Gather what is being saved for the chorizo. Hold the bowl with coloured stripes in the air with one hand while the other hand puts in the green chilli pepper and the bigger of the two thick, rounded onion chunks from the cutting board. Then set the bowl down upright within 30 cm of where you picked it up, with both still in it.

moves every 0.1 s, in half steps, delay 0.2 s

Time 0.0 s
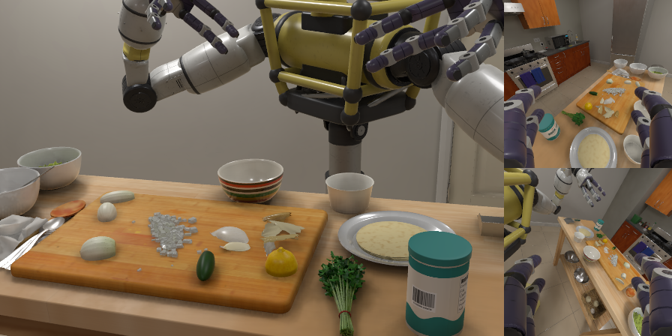C521 R463553666543545422431459440202t529383735i529616735m471616735r471384735e398621776 L569547510415537462464512592202t529617735i529383734m471383734r471617734e680626531

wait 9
R501500498t500501500i500499500m500499500r500501500 L497500498t500499500i500501500m500501500r500499500
R505506489500498504500t500512500i500488500m500488500r500512500 L481506493504496500500t500488500i500512500m500512500r500488500
R508512477502494508500 L462512485512490500500i500512500m500512500r500488500
R512518463503492514500t500510499i500489499m500489499r500511499 L436516473518484502500t500490500i500511500m500511500r500489500
R517522451503490518500t500506499i500490499m500490499r500510499 L419520467521482501500t500494500i500511500m500511500r500489500
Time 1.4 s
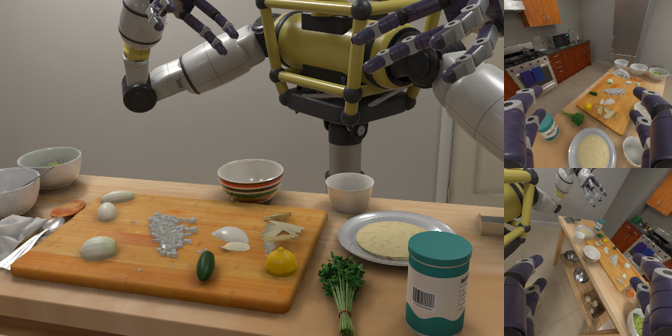C521 R464555662543548423435457437184t529395735i529605735m471605735r471395735e398620773 L563549508417539460459506591185t529605735i529395735m471395735r471605735e681624530

R523530441501490520500t500505500i500489500m500489500r500511500 L409526463519482503500t500495500i500511500m500511500r500489500
R524532437502488523500t500506500i500488500m500488500r500512500 L406528461518484505500t500494500i500511500m500511500r500489500
R527532436501488524500t500508500i500488500m500488500r500512500 L407530459518482505500t500493500i500511500m500511500r500489500
R528532435501488524500t500508500i500488500m500488500r500512500 L411534457520482506500t500492500i500511500m500511500r500489500
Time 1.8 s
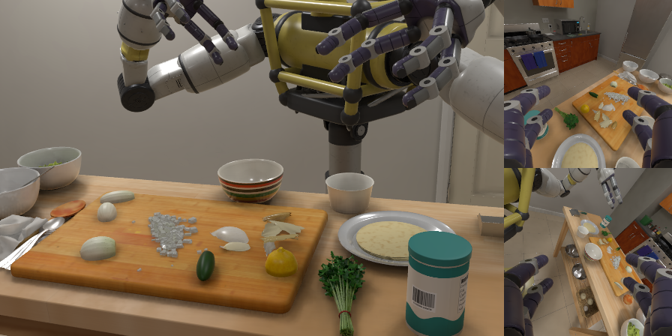C521 R469561651542555428447450431166t529401734i529593735m471593735r471407735e398616761 L545554500422546457448493585167t529599735i529406735m471406735r471594735e684607526

R525534435504488524500t500508500i500488500m500488500r500512500 L418538462522480507500t500492500i500511500m500511500r500489500
R526532434503488525500t500508500i500488500m500488500r500512500 L428542461525480506500t500492500i500511500m500511500r500489500
R526532434501488524500t500509500i500488500m500488500r500512500e512478434 L446542465522480502500t500491500i500512500m500512500r500488500
R527532436501490524500t500510500i500488500m500488500r500512500e514482433 L463542472523480498500t500491500i500512500m500512500r500488500
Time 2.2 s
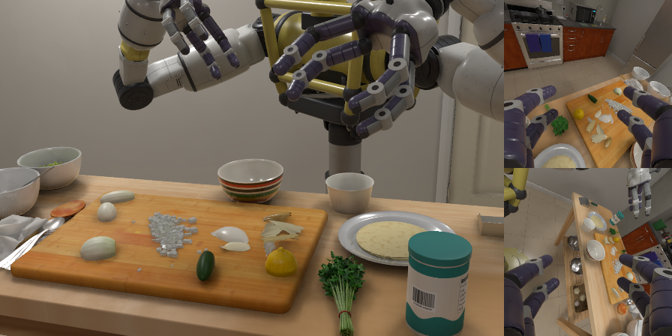C521 R474569637539564434465444425140t529412734i529578734m471578734r471422734e399610747 L527563491430554453435477572143t529588735i529420735m471420735r471580735e685583522

R528532435501490524500t500510500i500488500m500488500r500512500e513478439 L482540476522480492500t500491500i500512500m500512500r500488500
R528532435501488524500t500510500i500488500m500488500r500512500 L493540481521480485500t500491500i500512500m500512500r500488500
R527532436501488524500t500510500i500488500m500488500r500512500 L490542482519480481500t500490500i500512500m500512500r500488500e466394497
R525532435499488523500t500510500i500488500m500488500r500512500 L478544483517480480500t500490500i500512500m500512500r500488500
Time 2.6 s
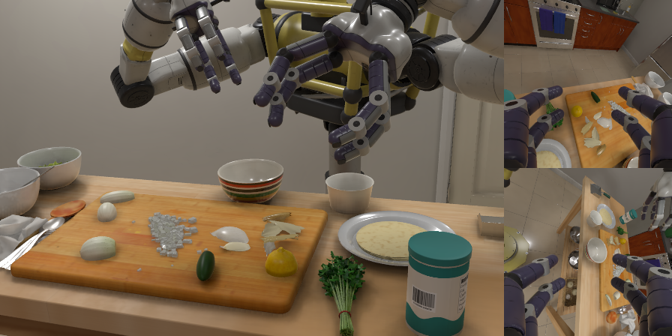C521 R480576623533572440484441421113t529425734i529563734m471563734r471437734e402604733 L523573486442566453422471555116t529577735i529435735m471435735r471565735e681560522

R523530441499490521500t500512500i500488500m500488500r500512500 L464542486515482481500t500490500i500505500m500505500r500495500
R521528449500492519500t500512500i500488500m500488500r500512500 L451534488511482483500t500489500i500505500m500505500r500495500
R520526454499492516500t500512500i500488500m500488500r500512500 L442528491510482485500t500488500i500504500m500504500r500496500
R519528455499492516500t500512500i500488500m500488500r500512500e515492465 L435524494507484485500t500488500
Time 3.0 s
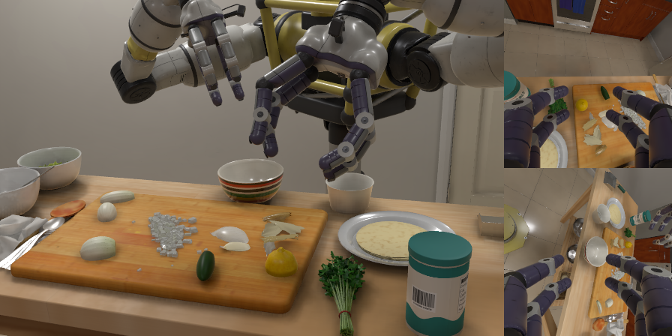C521 R485584609526579444503442419080t529441734i529547735m471547735r471453735e406598722 L515583482462580454410478537090t529561735i529445735m471445735r471555735e667533522

R518532457498492518500t500512500i500489500m500489500r500511500e517494466 L425522495506484487500t500497499i500508499m500508499r500492499
R518534457498492518500t500512500i500495500m500495500r500505500e520494465 L419524493508484488500t500497500i500501500m500501500r500499500
R517538459500490519500t500512500i500496500m500496500r500504500 L414524493509484487500e357440508
R518544457500490519500t500507500i500499500m500499500r500501500 L413530492508482484500e345454512
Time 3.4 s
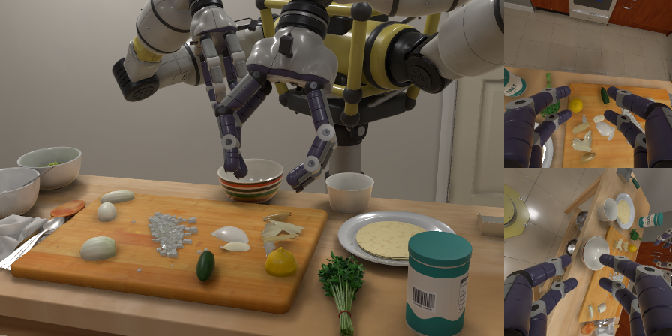C521 R489591599519583447517444419053t529457734i529536734m471536734r471464734e410595713 L499589480478587456404487523078t529554735i529450734m471450734r471550734e640512524

R514554456t500503499i500490498m500490498r500510498 L416540487509478482500t500499500e338472515
R514562459498500503500t500504500i500499500m500499500r500501500 L421550483509478482500e346498511
R513566465497500501500t500506499i500492498m500492498r500508498 L437568476504488491500e393540486
R512564470t500514497i500484495m500484495r500516495 L457580470499496497500e441554477
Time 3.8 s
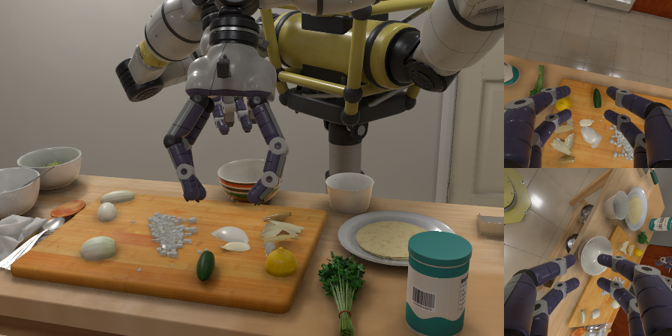C521 R491602591515585449523447419042t529463734i529530734m471530734r471470734e414596707 L484597478496592462400499508078t529552735i529449735m471449735r471551735e604506526

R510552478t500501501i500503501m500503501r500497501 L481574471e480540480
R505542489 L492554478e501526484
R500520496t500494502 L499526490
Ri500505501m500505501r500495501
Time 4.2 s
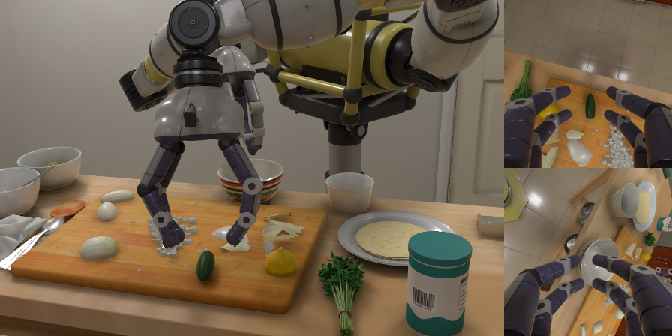C521 R493614586515584448524446419035t529468734i529529734m471529734r471471734e416603707 L478613473500593462400502505078t529552735i529449735m471449735r471551735e593515522

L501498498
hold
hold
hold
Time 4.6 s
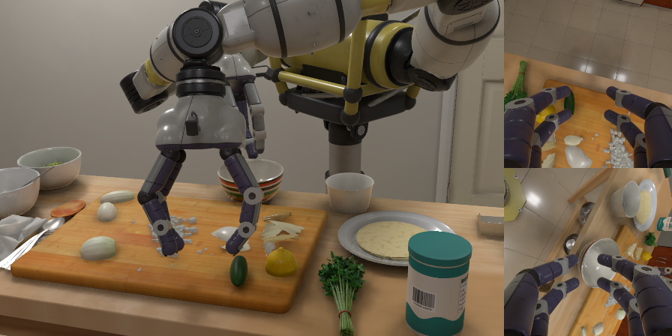C521 R493614586515584448523446419041t529467735i529534735m471534735r471467735e416604707 L478614472498592461400500506078t529552735i529449735m471449735r471551735e594515522

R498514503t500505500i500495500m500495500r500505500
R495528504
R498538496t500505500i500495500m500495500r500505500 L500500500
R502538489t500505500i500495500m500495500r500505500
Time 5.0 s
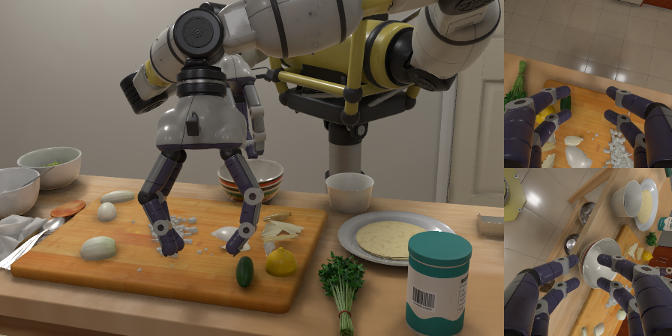C521 R493617586515584448523446419034t529470735i529530735m471530735r471470735e415606708 L478614472498592461400500506078t529552735i529449735m471449735r471551735e595515522

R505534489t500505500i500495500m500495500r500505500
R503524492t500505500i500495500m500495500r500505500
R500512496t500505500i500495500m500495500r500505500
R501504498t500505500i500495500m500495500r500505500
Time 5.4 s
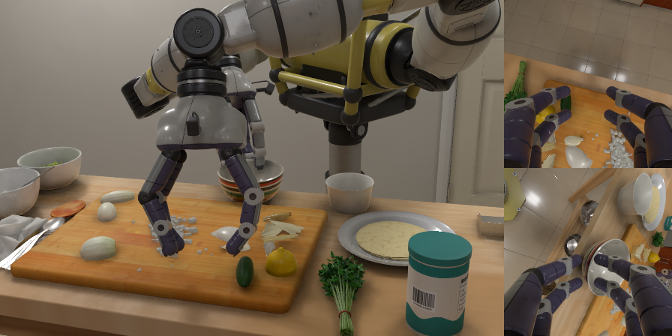C521 R493625584515584448523446419023t529476734i529525735m471525735r471476735e416610709 L478614472498592461400500506078t529552735i529449735m471449735r471551735e595515522

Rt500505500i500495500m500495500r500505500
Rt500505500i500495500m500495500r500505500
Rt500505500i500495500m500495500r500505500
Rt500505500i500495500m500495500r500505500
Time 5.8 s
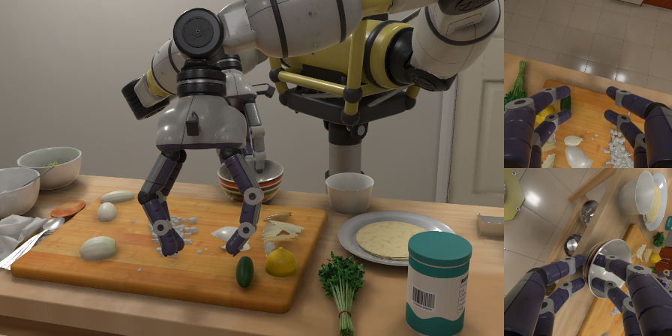C521 R493625584515584448523446419009t529484734i529518735m471518735r471482735e416610709 L478614472498592461400500506078t529552735i529449735m471449735r471551735e595515522

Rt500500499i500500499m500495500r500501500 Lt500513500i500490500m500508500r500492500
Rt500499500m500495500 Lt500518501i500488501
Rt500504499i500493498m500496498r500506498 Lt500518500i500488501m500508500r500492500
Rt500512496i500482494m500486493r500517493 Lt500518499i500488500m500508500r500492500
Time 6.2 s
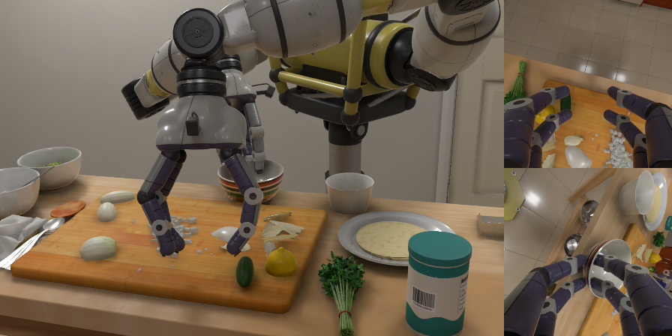C521 R493625584515584448523446419009t529484734i529518735m471514735r471483735e416610709 L478614472498592461400500506096t529563735i529441735m471454735r471546735e595515522

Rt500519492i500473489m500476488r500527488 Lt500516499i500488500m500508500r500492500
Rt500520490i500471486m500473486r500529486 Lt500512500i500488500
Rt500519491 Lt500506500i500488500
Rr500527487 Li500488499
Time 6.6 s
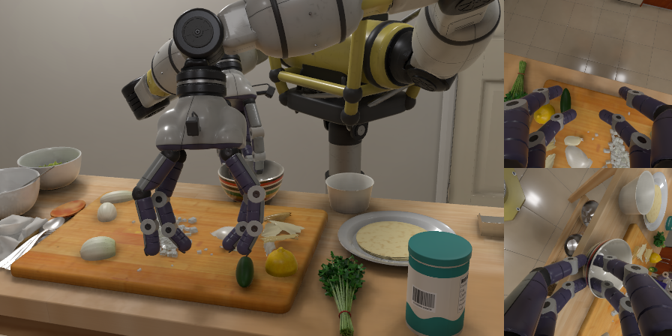C521 R493625584515584448523446419003t530487734i529515734m471513734r471486734e416610709 L478614472498592461400500506131t529584735i529427736m471463735r471537735e595515522

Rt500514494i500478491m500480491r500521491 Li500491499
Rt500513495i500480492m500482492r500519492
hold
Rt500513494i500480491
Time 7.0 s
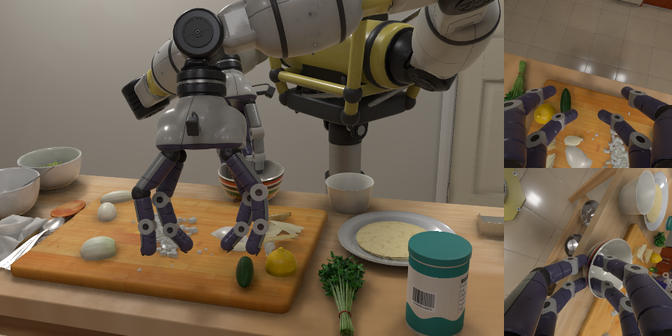C521 R493625584515584448523446419003t530487734i529515734m471513734r471486734e416610709 L478614472498592461400500506145t529586735i529415735m471464735r471536735e595515522

hold
R500498500
R500482500 L513500494500504500500
R500462500e501486491 L529498488500508500500
R497440493t499515493i500477489m500479490r500522490e504474483 L549498479500514500500
R488430485t499517492i500474488m500476489r500524489 L561502472502518501500
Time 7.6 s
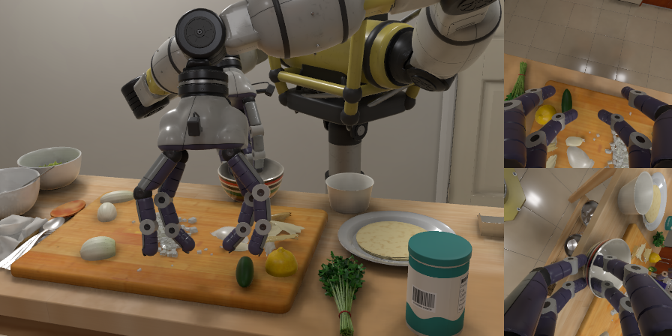C521 R493621584515584448523446419003t530487734i529515734m471513734r471486734e416608708 L481614471497592461400500509145t529586735i529415735m471464735r471536735e598516521

R476428470500496500500t499519491i500471486m500474487r500527487 L557514470502518501500
R469438459498492499500t500519491 L545526474502514501500
R464454456497490501500 L522532484
R467464460497492501500 L508532491
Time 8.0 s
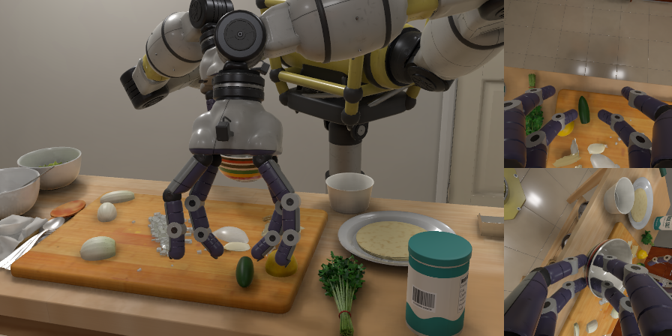C521 R488606577518585450527447420002t530487734i529515734m471513734r471486734e417598703 L493617464491592463403499523145t529586735i529415735m471464735r471536735e614520517

R482478476 L500528496e494514494
L498522499
L500512500500500500500
L500504500
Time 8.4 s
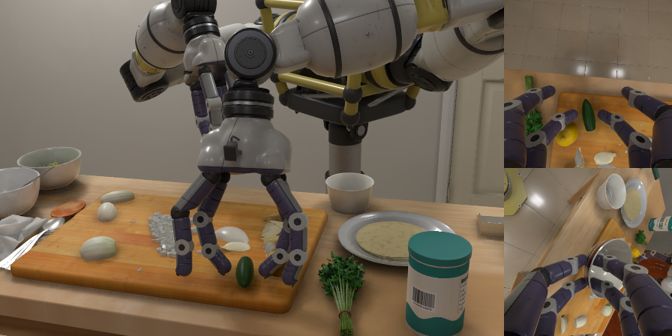C521 R485603572519585451529447421002t530487734i529515734m471513734r471486734e418593701 L493623464491592463403500522145t529586735i529415735m471464735r471536735e614523516

R500498500496502500500
R498498499
Lm500506500r500494500
Lm500505501r500495501
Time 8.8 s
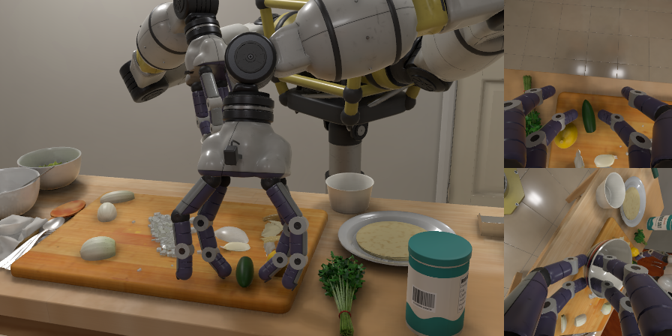C521 R485603572519584449529446421002t530487734i529515734m471513734r471486734e418594701 L493623463491592463403500523145t529586735i529415735m471464735r471536735e614523516

Lm500505501r500495501
Lm500505501r500495501
Lm500506500r500494500
Lm500507500r500493500
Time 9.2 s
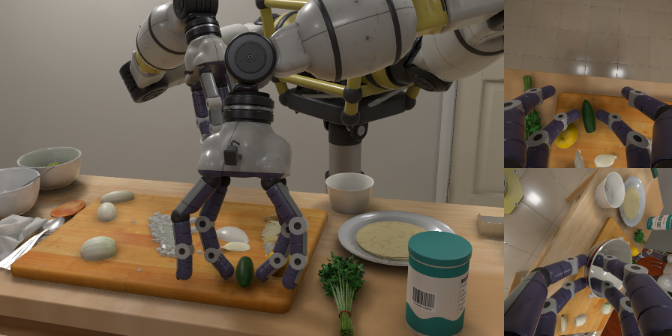C521 R485603572519584449529446421002t530487734i529515734m471513734r471486734e418594701 L493623464491592463403500523145t529586735i529415735m471470736r471530736e614523516

Lm500508499r500492499
Lm500508499r500492499
Lm500509498r500491498
Lm500510497r500490497
Lm500511496r500489496
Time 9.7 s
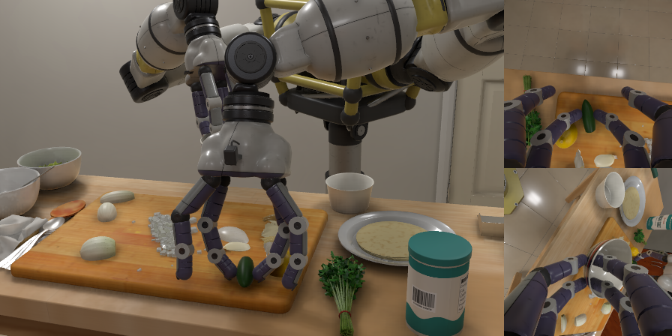C521 R485603572519584449529446421002t530487734i529515734m471513734r471486734e418594701 L493623464491592463403500523145t529586735i529415735m471475736r471524736e614523516

Lr500489496
Rm501475489r501526488 Lm500511496r500489496
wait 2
L500498500
L500496500
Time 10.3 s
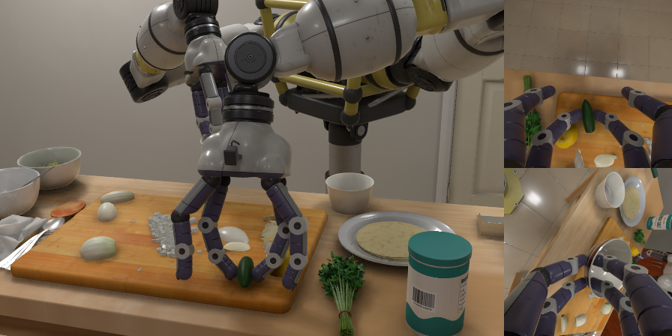C521 R485603572519584449529446421002t530487734i529515734m471513734r471486734e418594701 L493623464491592463403500523145t529586735i529415735m471476736r471524736e614523516

hold
L500496500
Ri501471485m501475488r501526488 L500494500
L502480504
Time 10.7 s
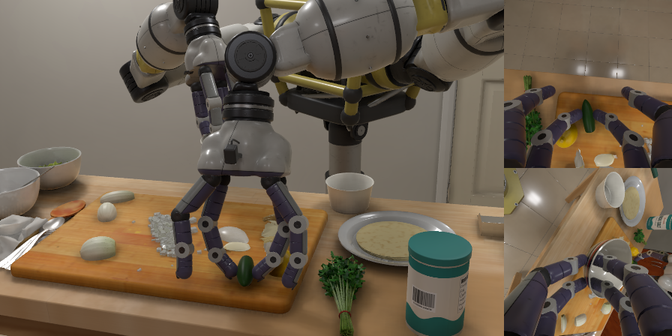C521 R485603572519584449529446421002t530487734i529515734m471513734r471486734e418594701 L493622463491592463403500523145t529586735i529415735m471476736r471524736e614523516

L506462509
L507442519500504500500
L509432527500510500500e526484507
L507442530501520498500
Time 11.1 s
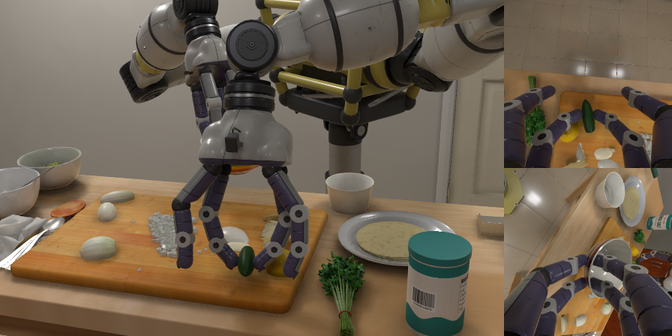C521 R485603572519584449529446421002t530487734i529515734m471513734r471486734e418594701 L494615466490592463403499524145t529586735i529415735m471476736r471524736e617520517

L505460529501530498500
L504470531500534500500
L505472537500536500500
L504470538502536501500
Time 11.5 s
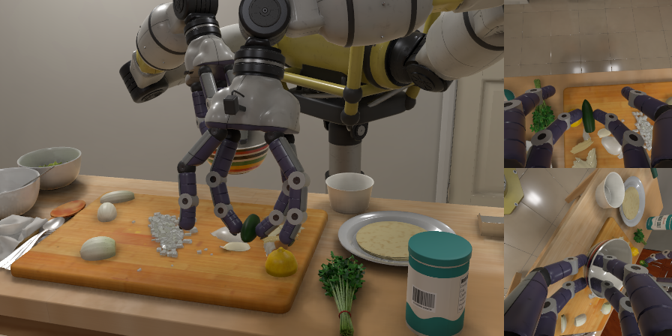C521 R485603572519584449529446421002t530487734i529515734m471513734r471486734e418594701 L495605472483592465410500543145t529586735i529415735m471476736r471524736e626519518

L502470537502536501500
L501472536502536501500e534518496
L502474537503534499500e529520495
L502474537503534499500
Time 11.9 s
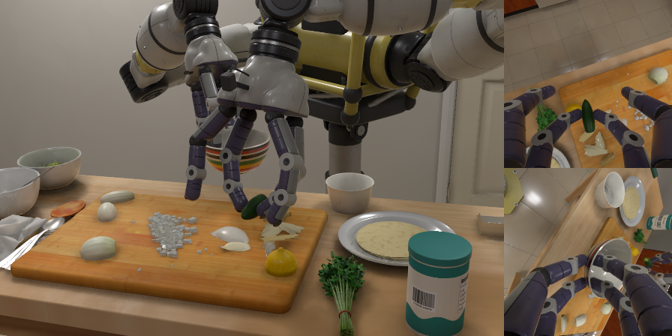C521 R485602572519584449529446421002t530487734i529515734m471513734r471486734e418594701 L495598481473592470425500567145t529586735i529415735m471476736r471524736e635522517

L502472537502536501500
L501470539502536501500
L501472539502534501500
L500476540503536499500
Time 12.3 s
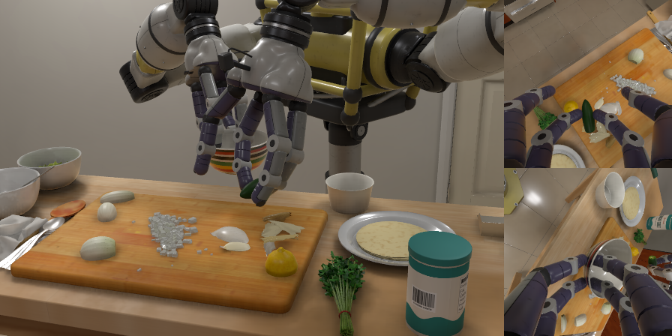C521 R485602572519584449529446421002t530487734i529515734m471513734r471486734e418594701 L495592490466592478446500584146t529586735i529415735m471476736r471524736e641525517

L500478540503536499500
L500478540502536501500e510516495
Rt499520490i501471485m501476488r501526488 L500480540502534501500e510516495
L501484539503534499500e505510496
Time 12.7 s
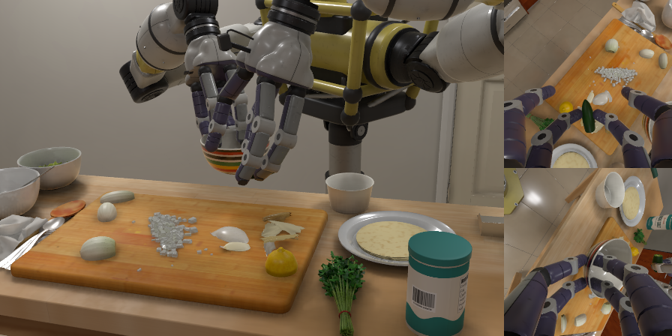C521 R485602572519584449529446421002t530487734i529515734m471513734r471486734e418594701 L495587499461591488472501596146t529586735i529415735m471476736r471524736e644527517

L501484539503536499500e498508496
L501486536503536499500
L500490533502534501500
L499492531503536499500
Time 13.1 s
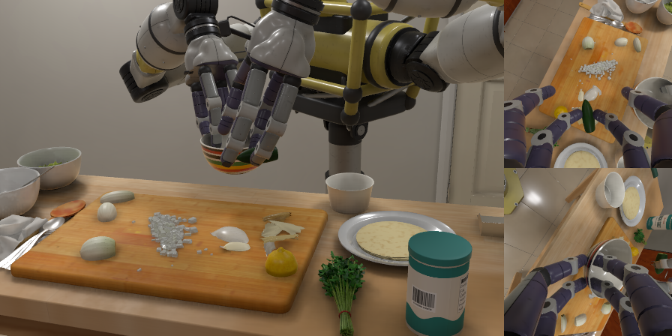C521 R485603572519584449529446421002t530487734i529515734m471513734r471486734e418594701 L495583509459591500502501600146t529586735i529415735m471476736r471524736e645529516

L499494531503536499500
Ri501470485m501476489r501525488 L498494532503536499500
L498494532502536501500
L498494532502534501500
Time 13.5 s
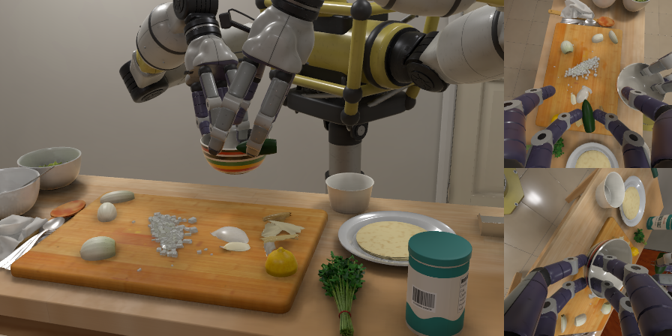C521 R485603572519584449529446421002t530487734i529515734m471513734r471486734e418594701 L495582516461591510526500597146t529586735i529415735m471476736r471524736e644530515

L499498531503534499500e481508493
Re504510498 L498500532503534499500
L498500532503536499500
L498500537503536499500
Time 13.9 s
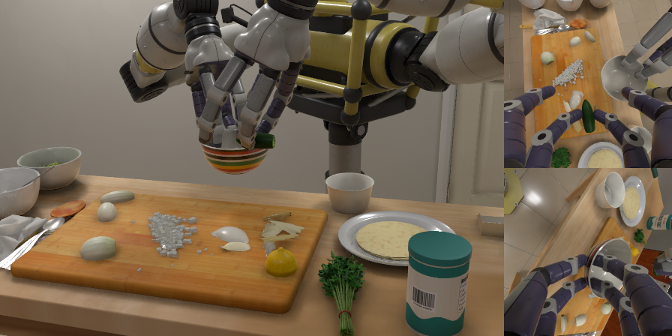C521 R485602572519584449529446421002t530487734i529515734m471513734r471486734e418594701 L495581524464591521551500586146t529586735i529415735m471476736r471524736e640531514

L498500539501536498500
L497500541500534500500
L498500544502536501500
L496502543503536499500
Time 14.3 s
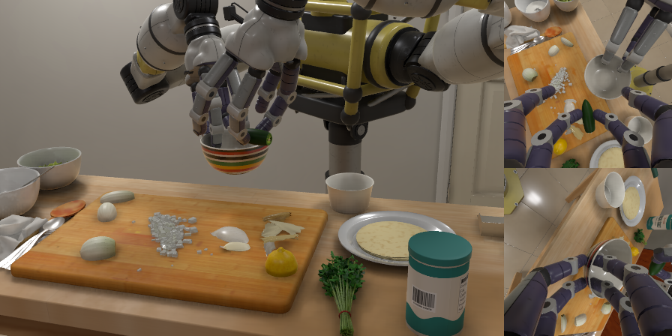C521 R485603572519584449529446421002t530487734i529515734m471513734r471486734e418595701 L495581532471591530573500568146t529586735i529415735m471476736r471524736e635529514

L494502539501534498500
L494502539501534498500e459500497
L493502541502534501500
L486508555502524501500
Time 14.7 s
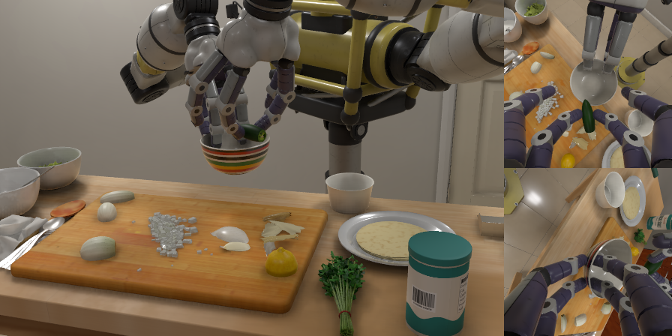C521 R485602572519584449529446421002t530487734i529515734m471513734r471486734e418595701 L495581542481591537589500546146t529586735i529415735m471476736r471524736e627528513

L478514579501514498500
L475528579
L478546564
Ri501470484m501476489r501525488 L487550535
